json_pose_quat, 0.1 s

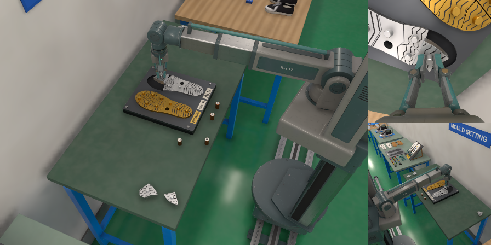R 711 226 950, 0 0 -100, 74 68 0, 13. Base. Camera -13 1063 2009, 36 -50 -79, -82 -58 -1
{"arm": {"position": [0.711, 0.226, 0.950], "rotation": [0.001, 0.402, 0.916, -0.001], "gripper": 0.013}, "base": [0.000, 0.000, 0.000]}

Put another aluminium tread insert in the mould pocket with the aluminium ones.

{"arm": {"position": [0.715, 0.238, 0.943], "rotation": [0.003, 0.333, 0.943, 0.002], "gripper": 0.000}}
